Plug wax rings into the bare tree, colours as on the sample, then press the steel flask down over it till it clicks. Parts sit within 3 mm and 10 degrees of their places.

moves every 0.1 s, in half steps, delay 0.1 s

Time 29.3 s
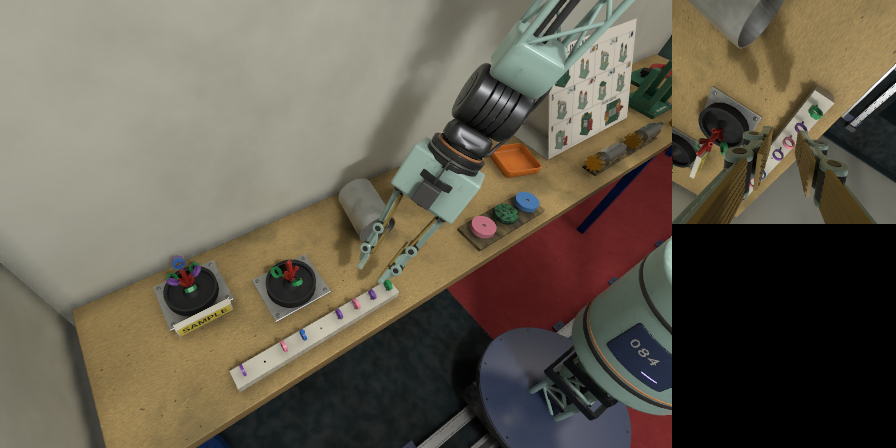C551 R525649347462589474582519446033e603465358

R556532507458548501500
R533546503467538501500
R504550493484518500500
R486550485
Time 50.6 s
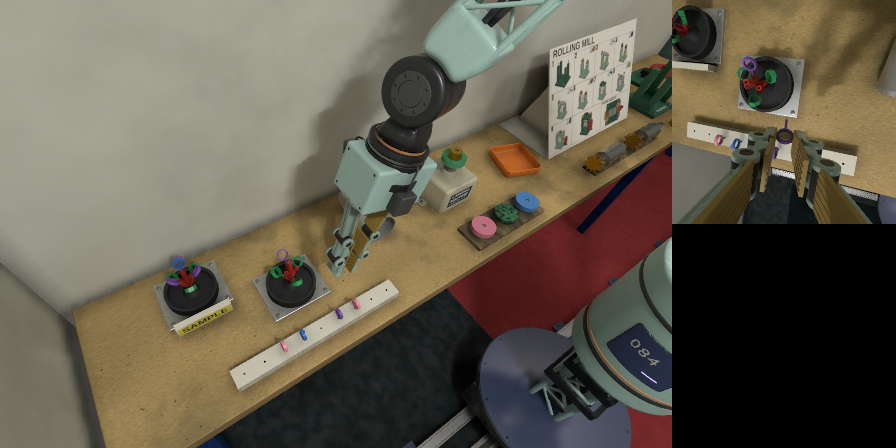C551 R508643345478596486578526557022e597467347

R460484516529404489500
R456488516529398487500
R456506516522412485500
R462524510516434488500
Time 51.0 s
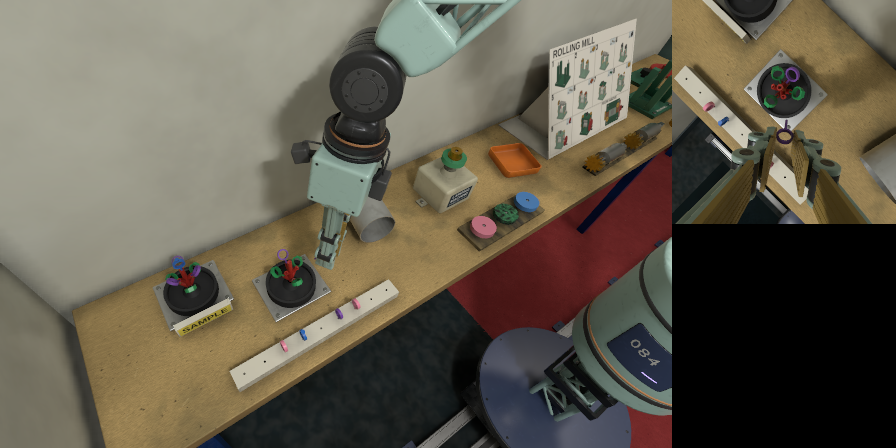C551 R502640348490599493534510594022e590472344

R471538506508462493500
R483540502
R492526498
hold
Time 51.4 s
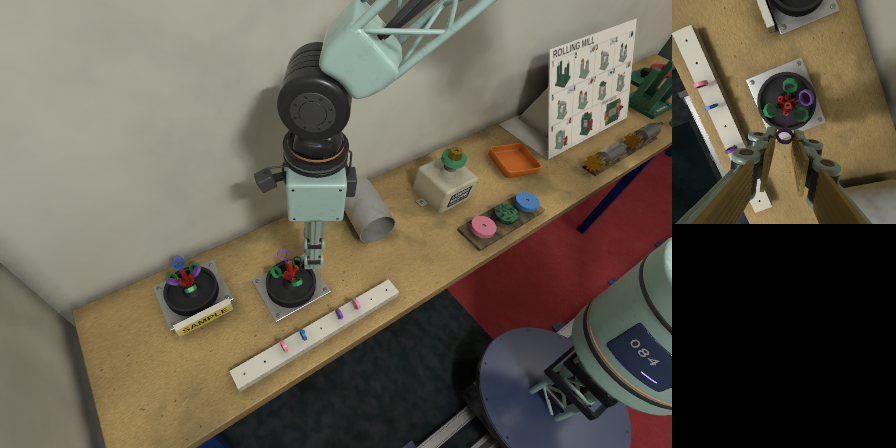C551 R494646350499600500493500600022e580480343

hold
hold
hold
hold
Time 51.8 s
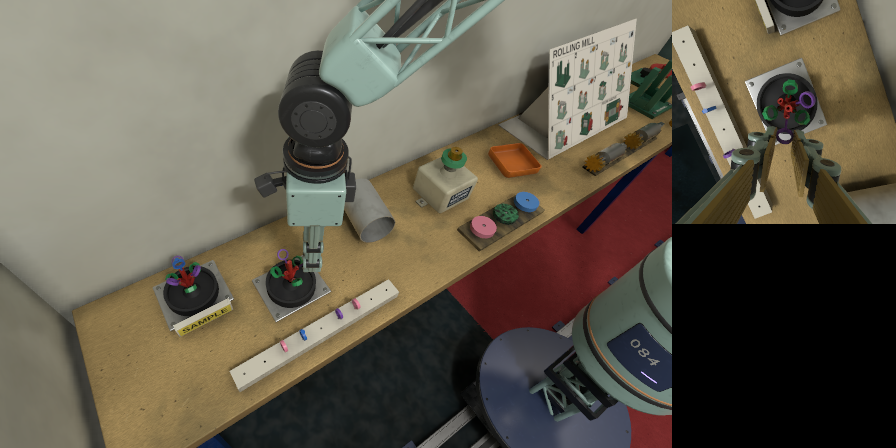C551 R494647350498600501493499600022e580481343

hold
R497502498
R492506498
R489512498
R488514500
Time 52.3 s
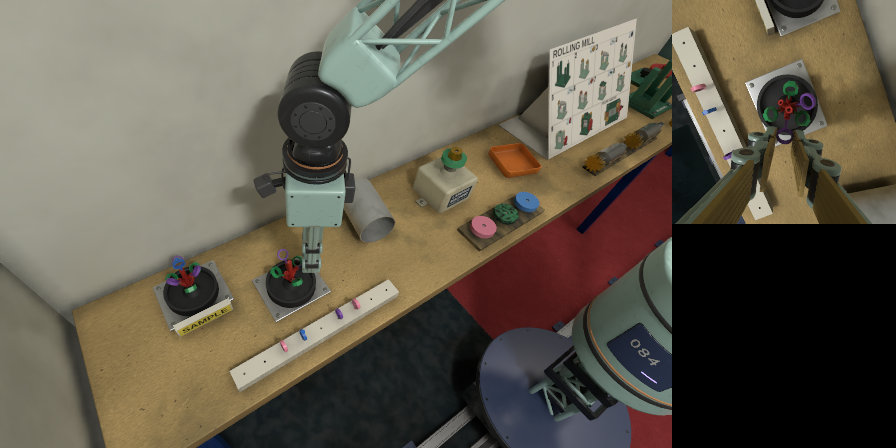C551 R493648349498600501494499600022e580481342

R488514500
hold
hold
R500500500
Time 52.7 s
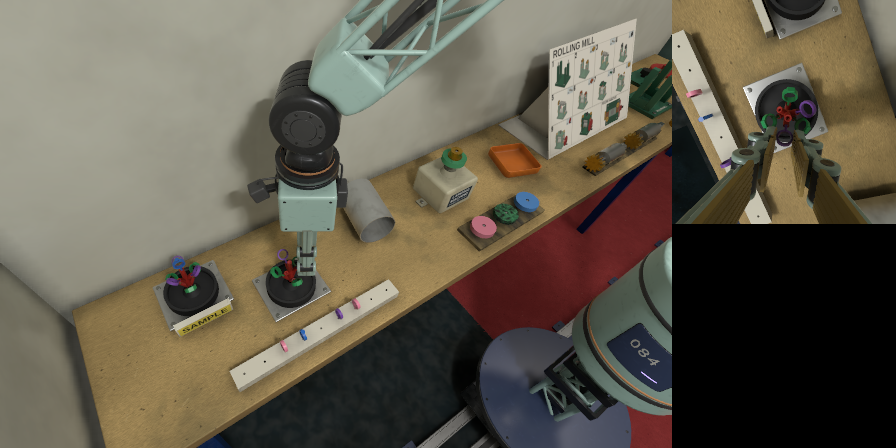C551 R491651349499600501494499600022e577484343

hold
hold
R500498500
hold
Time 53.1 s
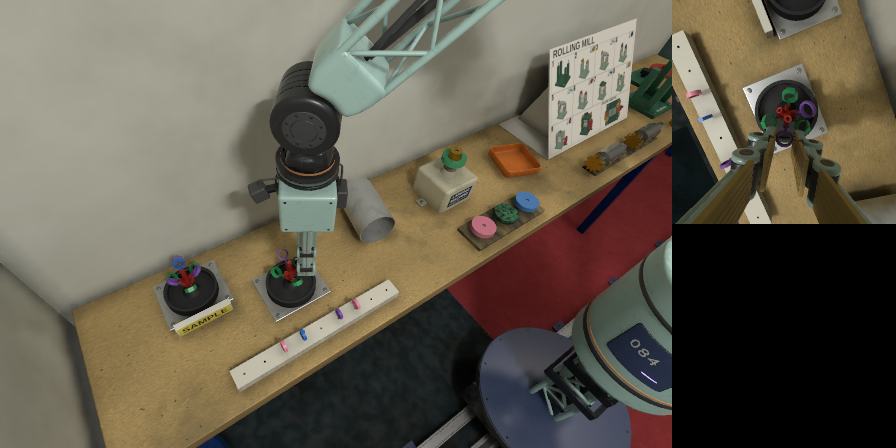C551 R491651349498600501494499600022e577484343

R500498500
hold
hold
hold
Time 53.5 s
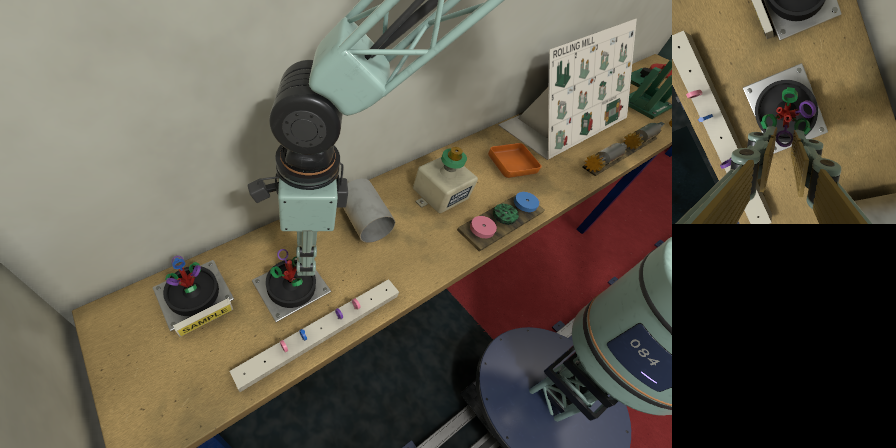C551 R491650349498600501494499600022e577483343

R498502499
R496504500
hold
hold
hold
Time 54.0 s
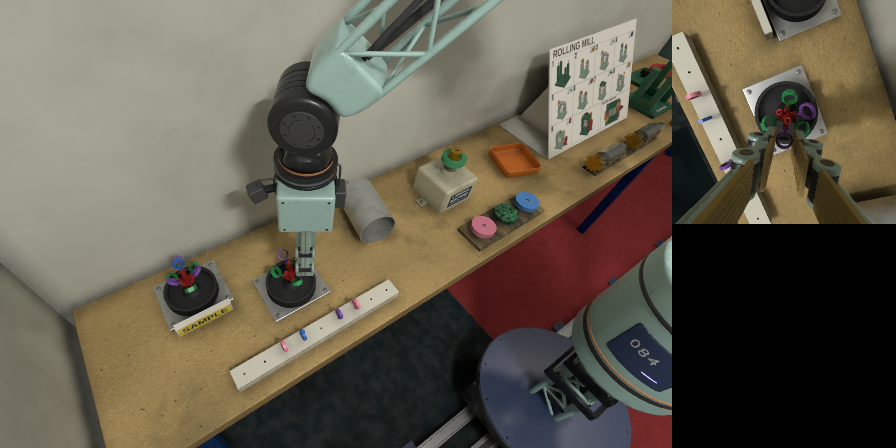C551 R490651349498600501494499600022e577484342

hold
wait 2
R500502500
hold
hold
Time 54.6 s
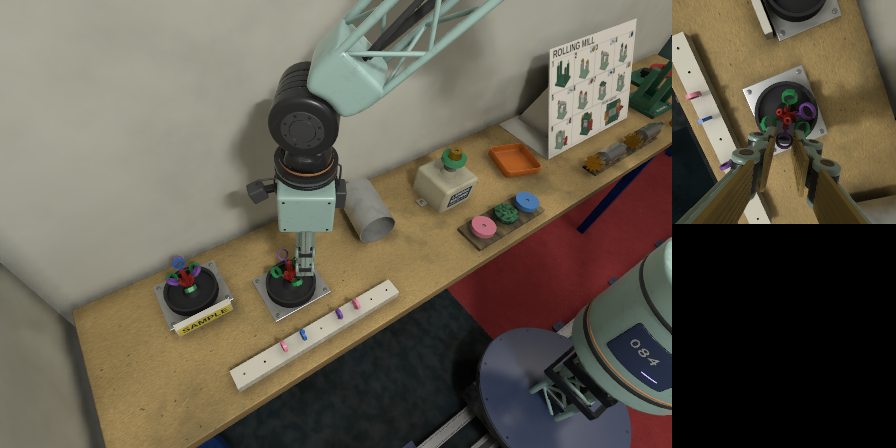C551 R491651349498600501494499600022e577484343

hold
R500500500500500500511
hold
hold
hold
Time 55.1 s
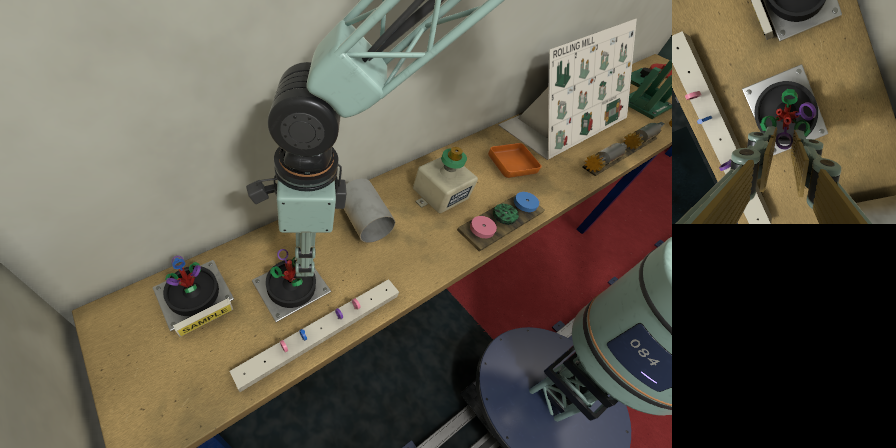C551 R491651349498600501494499600025e577484343

R500498500
R503490499
R504478500
R506468501
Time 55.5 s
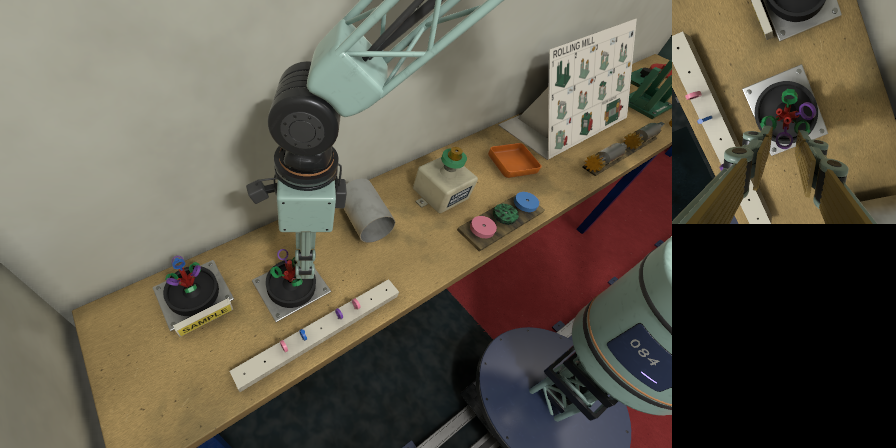C551 R491650349498600501494499600033e577484342

R507464500499502502500
R512464495498516503500
R518468492493536508500
R526484483484566512500
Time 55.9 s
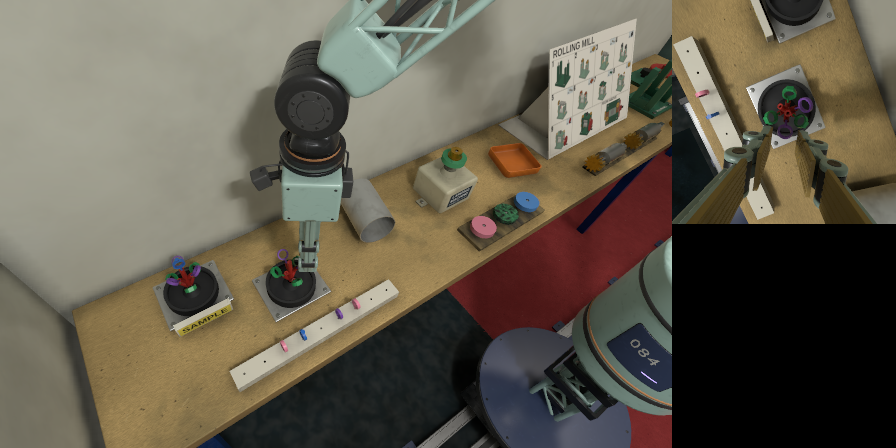C551 R492644349497600500495500600033e582479342

R532504477478590515500
R534514473471604513500
R533514475465602512500
R528510484465588508500
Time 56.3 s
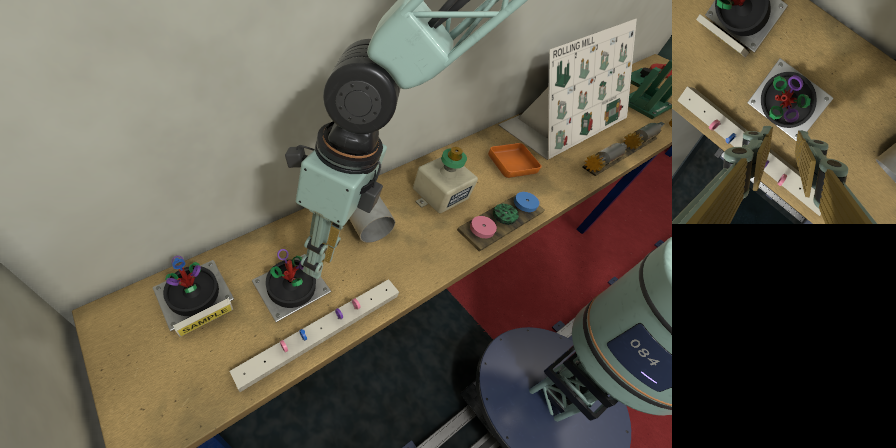C551 R498643344484598492553515583033e590472344

R522508485469572505500
R517506487473562503500
R516508488474554501500
R515506490474550501500
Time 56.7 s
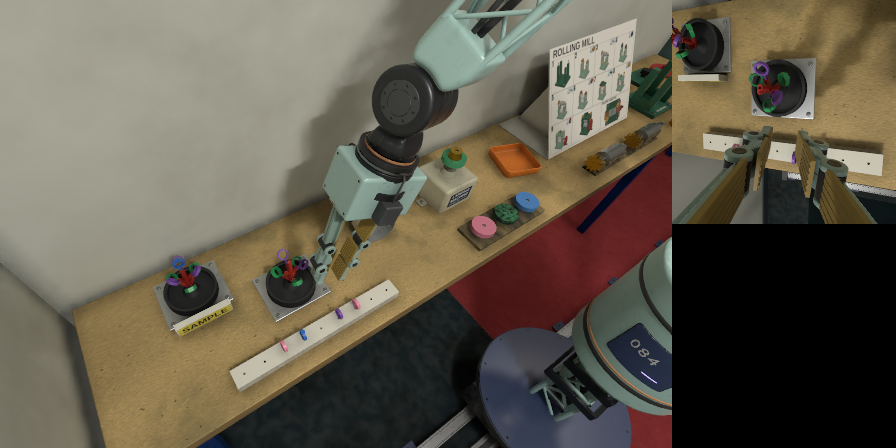C551 R503644341472595483587532537033e595468346

R515506490474546501500
R515504490475544499500
R513506489473544498500
R513506489469548498500
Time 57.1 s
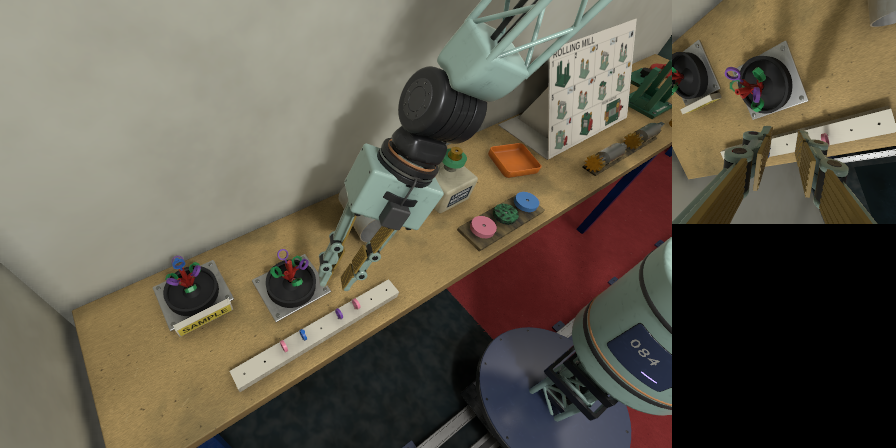C551 R506646339465591479593536503033e597467348

R518508489467550497500
R518508489461556496500
R520510486455562494500
R518522485451566492500
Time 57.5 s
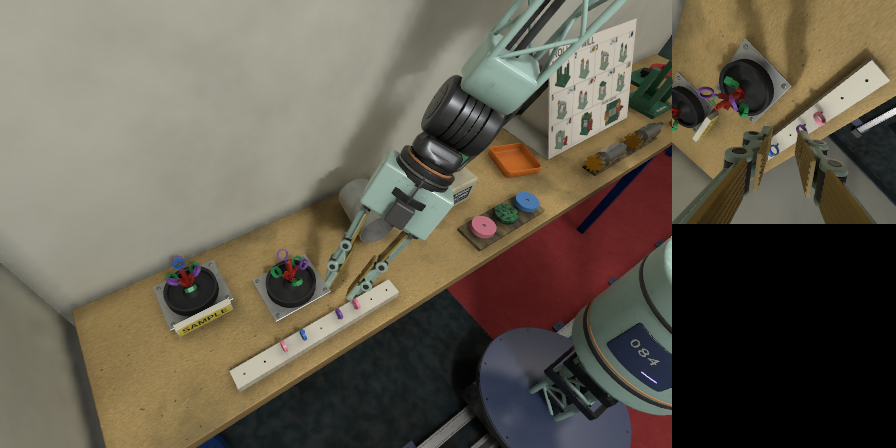C551 R510647337457586472586529457033e596468351

R513536482448564490500
R500548479457548494500
R489550482476524498500
R482546483491508499500
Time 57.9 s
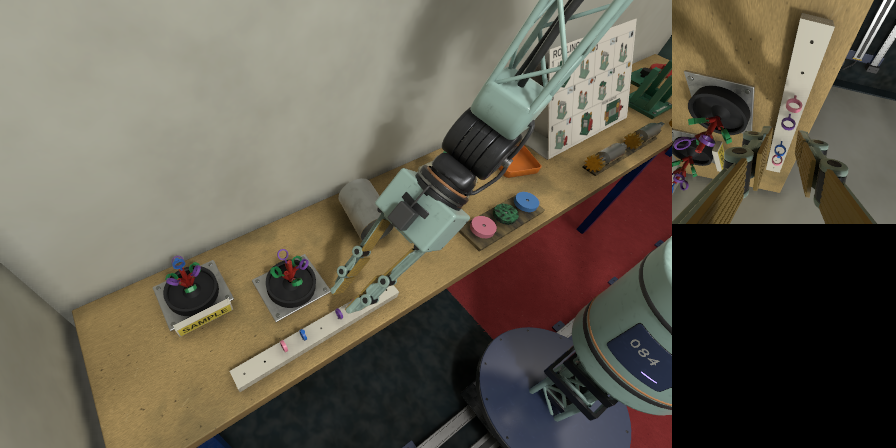C551 R513654333448578465558503419033e589475356

R482542487
R487528490
R493512496
hold
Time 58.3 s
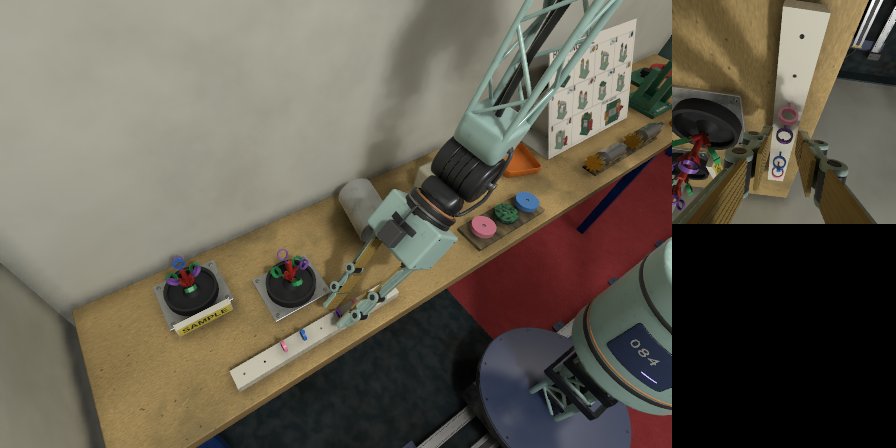C551 R509662330447576464555500417033e580482356

hold
R502500501500500500489
hold
R500500500
hold
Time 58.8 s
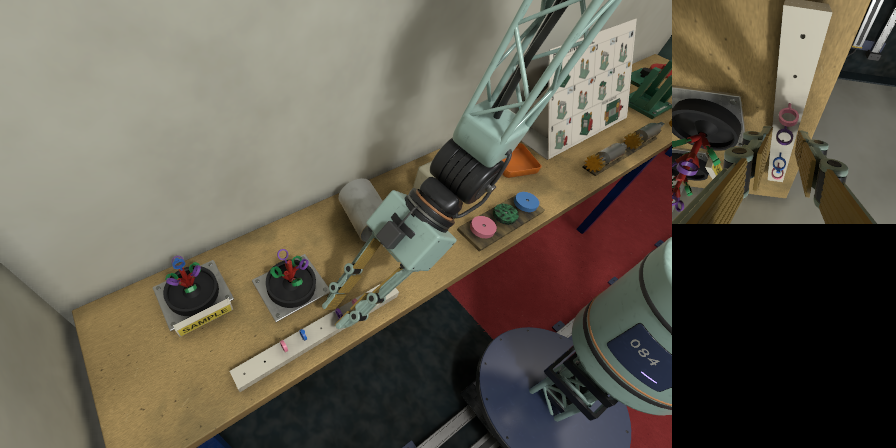C551 R509662330447576464556500417031e580483356

hold
R500494500
R500484500
R500472500
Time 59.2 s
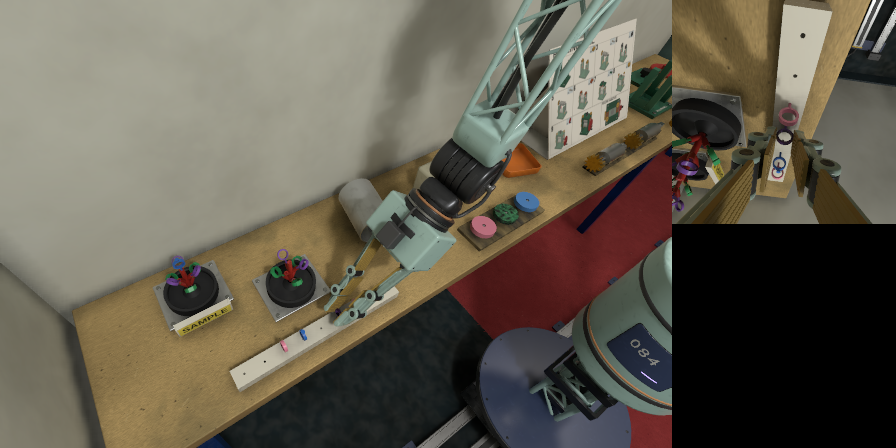C551 R509662330447576464556500417022e580482356

R500466500
R496458500504498498500
R487452502507494495500
R479458504512490491500
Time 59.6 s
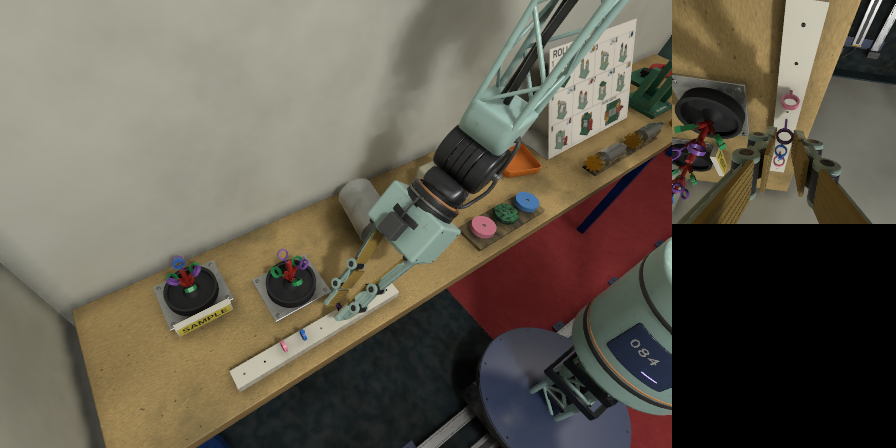C551 R509657330447577464556500417022e586477354

R471474506516490488500
R469484505517490487500
R472488504516490488500
R474488505514490492500
